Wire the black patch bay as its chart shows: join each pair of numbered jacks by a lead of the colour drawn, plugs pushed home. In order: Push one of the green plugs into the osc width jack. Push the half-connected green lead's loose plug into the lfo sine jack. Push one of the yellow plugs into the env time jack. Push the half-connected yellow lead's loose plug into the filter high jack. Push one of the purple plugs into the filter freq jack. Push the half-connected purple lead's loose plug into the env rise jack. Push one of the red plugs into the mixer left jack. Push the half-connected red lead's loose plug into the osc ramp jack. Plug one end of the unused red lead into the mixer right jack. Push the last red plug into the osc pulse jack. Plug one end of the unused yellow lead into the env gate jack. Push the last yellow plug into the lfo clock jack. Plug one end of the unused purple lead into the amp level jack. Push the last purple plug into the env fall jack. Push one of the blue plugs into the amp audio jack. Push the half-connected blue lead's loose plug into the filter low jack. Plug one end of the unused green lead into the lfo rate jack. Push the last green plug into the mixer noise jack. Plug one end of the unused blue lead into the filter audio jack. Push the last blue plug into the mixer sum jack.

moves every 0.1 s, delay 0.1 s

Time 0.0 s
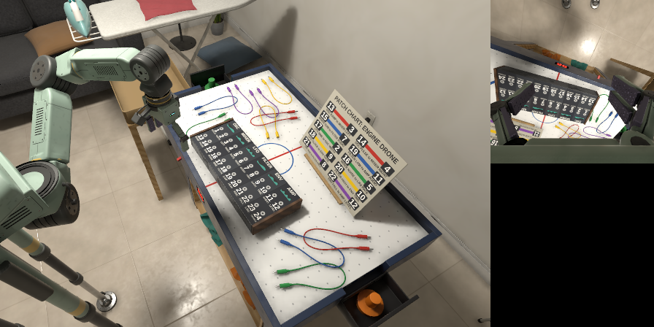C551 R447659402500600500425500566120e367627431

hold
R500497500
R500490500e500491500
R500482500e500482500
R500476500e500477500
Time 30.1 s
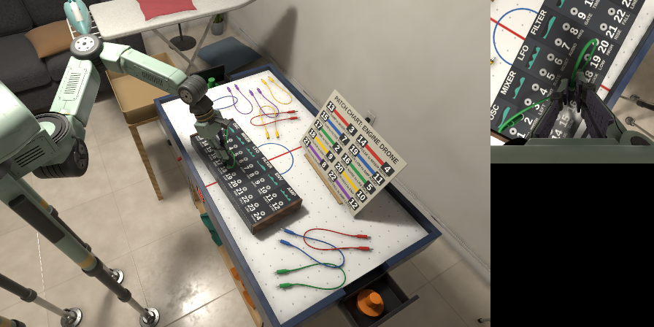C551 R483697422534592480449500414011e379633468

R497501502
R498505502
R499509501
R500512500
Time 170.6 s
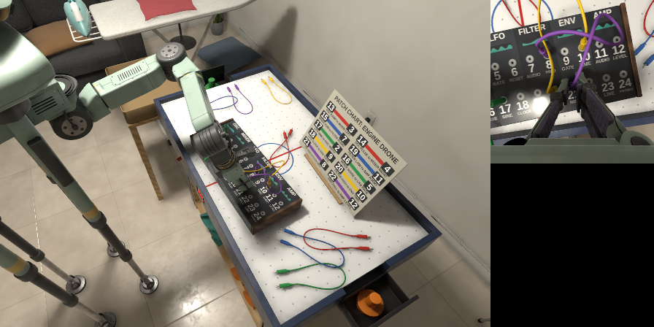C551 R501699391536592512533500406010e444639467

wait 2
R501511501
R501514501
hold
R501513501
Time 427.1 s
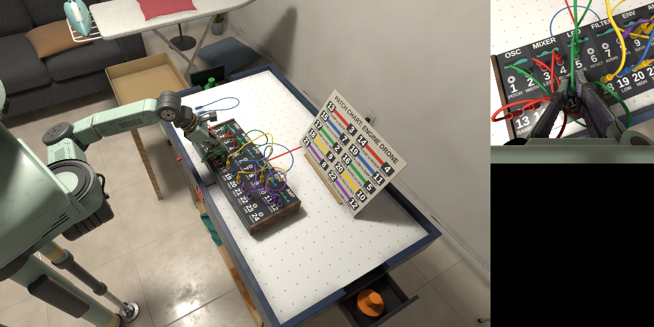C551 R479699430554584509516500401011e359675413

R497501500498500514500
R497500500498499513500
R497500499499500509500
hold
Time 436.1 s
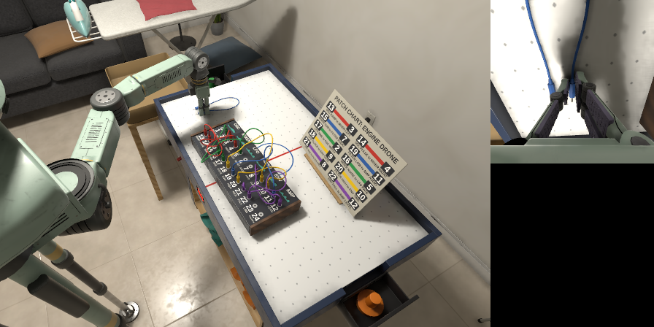C551 R456716498500600500540500408011e398654429

hold
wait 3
R500494500
R500486500
R501475500500500499500
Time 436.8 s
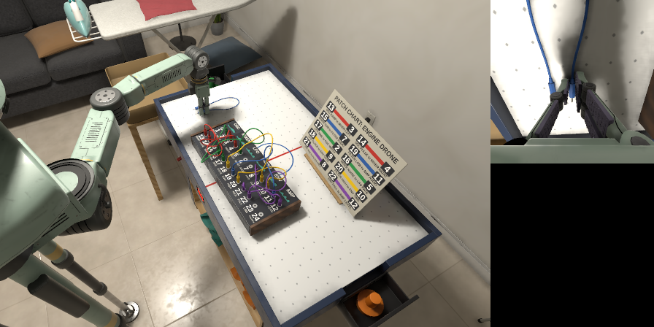C551 R456714498500600500540500408011e398654429

R502466499500501498500
R505454496501501497500
R509446494501501495500
R513439491501502494500
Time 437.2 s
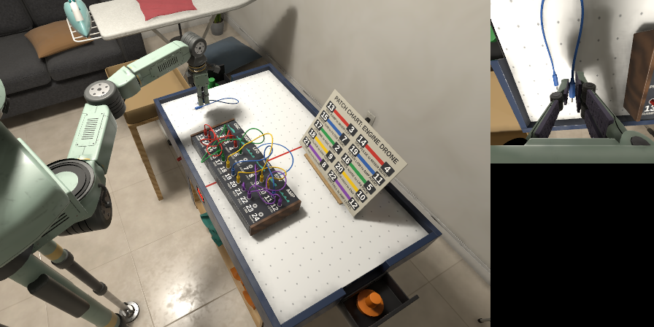C551 R458699497503600501539500408011e396647429

R518434489501503492500
R521435486501504491500
R524436485502504490500
R525435484502504489500
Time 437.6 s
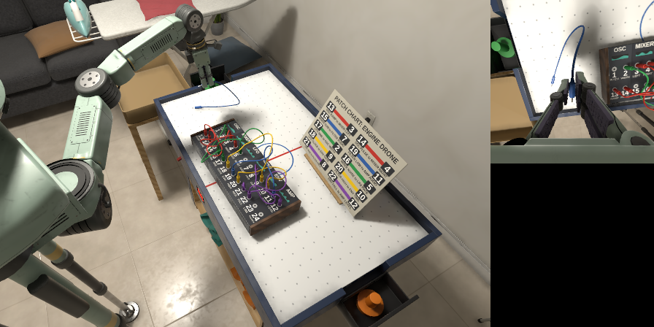C551 R465672492515599503535497406011e396636427

R526435484502504489500
R526436484502504489500e510479495
R527438483503504490500e513480495
R529445482503504491500e515480494
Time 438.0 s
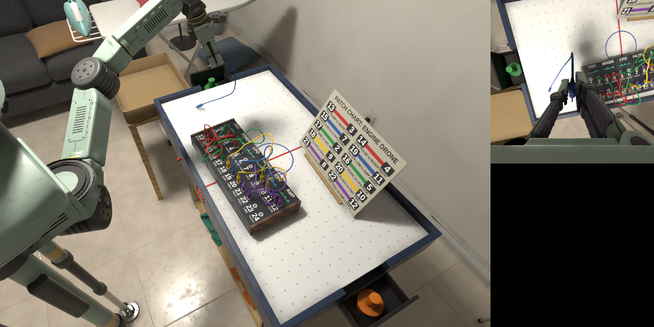C551 R476645485530595505529496404011e398626425

R534451479502504492500
R539461476502504493500
R542471474502503495500
R545486473502503497500
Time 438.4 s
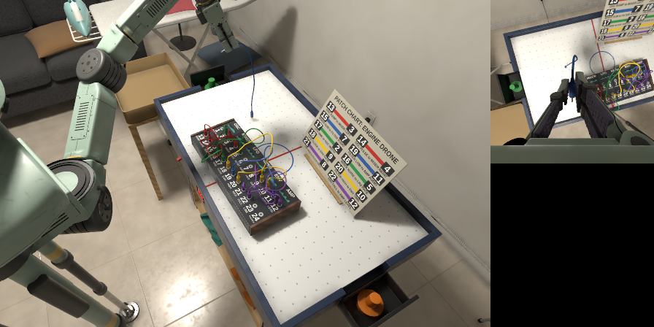C551 R491626476540591506523496403011e406618422

R544499473502503499500
R539515475502503499500
R532526477
R522538477501502498500
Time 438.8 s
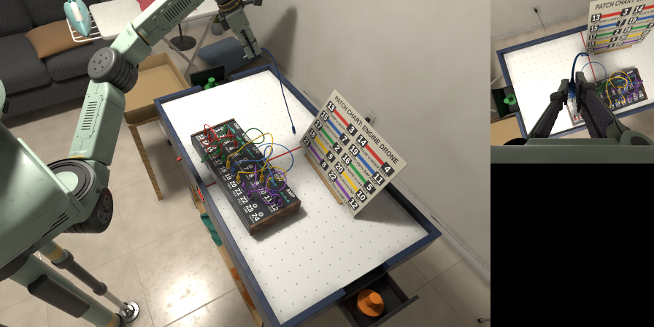C551 R508628465542591507519499402011e414616422

R513544474501502496500
R504547468501501493500
R498548461501501492500
R496546452501501490500
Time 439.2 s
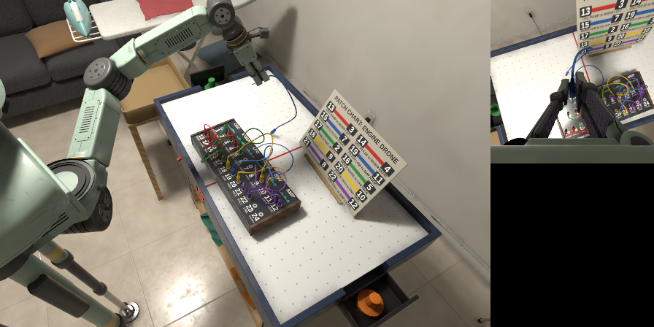C551 R513646453548587509518500402011e406626426

R495543446501501489500e458537503
R495543444501500487500e462541501
R495545448501500486500
R497548455502501486500
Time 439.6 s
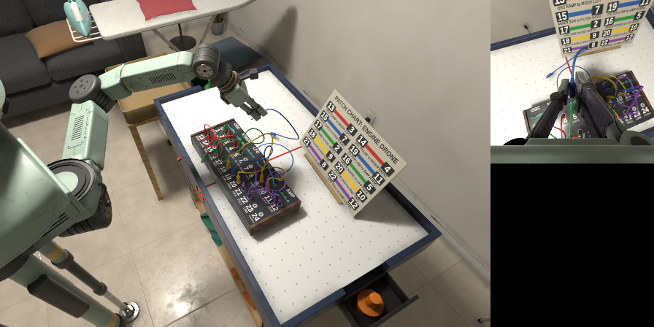C551 R512663432562578511517500402011e390641427

R499550463502501486500
R501548474502501487500
R502546482502501488500
R502538492501501491500
